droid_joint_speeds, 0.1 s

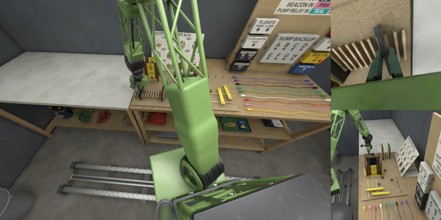R joints -19 28 128 0 25 -142, 621 199 18, 0 0 -100, 32 95 0, 18. Torso joints 546. Camera 11 176 599, 57 -15 -81, -25 -97 0

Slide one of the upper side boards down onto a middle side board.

[0.00, 0.00, 0.00, 0.00, 0.00, 0.00, 0.99, 0.000]
